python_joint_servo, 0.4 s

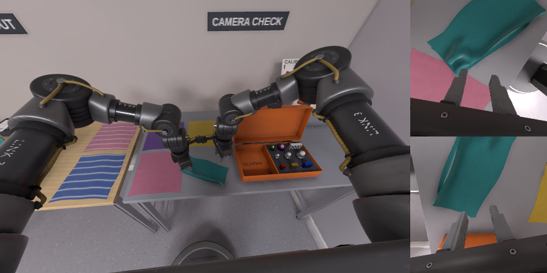R joints 104 12 -125 101 -53 5 73, 518 -108 113, 5 5 -100, 97 24 6, 36. L joints 97 10 -112 105 -61 -5 108, 481 42 113, 9 -13 -99, -97 -24 -6, 36. Torso joints 815. Base. Head -5 46. Camera 130 -8 662, 69 -6 -72, -9 -100 0
right.servo_j([1.813, 0.205, -2.188, 1.758, -0.918, 0.087, 1.280])
right.gripper.move(0.036)
left.servo_j([1.685, 0.167, -1.954, 1.838, -1.072, -0.086, 1.889])
left.gripper.move(0.036)
torso.move(0.815)
base.move(0.000, 0.000, 0.000)
head.move(-0.087, 0.804)

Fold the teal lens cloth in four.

right.servo_j([1.809, 0.193, -2.202, 1.568, -0.884, 0.305, 0.887])
left.servo_j([1.676, 0.128, -1.901, 1.813, -1.132, -0.055, 2.180])
torso.move(0.814)
